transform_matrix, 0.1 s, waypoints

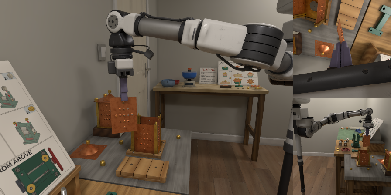R 776 227 1050, 0 0 -100, -48 87 0, 0. Base. Camera 557 794 1188, 24 -94 -23, -97 -24 -2
matrix: -0.875 -0.484 0.000 0.776 -0.484 0.875 -0.005 0.227 0.002 -0.004 -1.000 1.050; gripper: 0.000
base: 0.000 0.000 0.000

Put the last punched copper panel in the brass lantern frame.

matrix: -0.973 -0.232 -0.001 0.778 -0.232 0.973 -0.004 0.215 0.002 -0.004 -1.000 1.063
base: -0.001 0.000 0.000
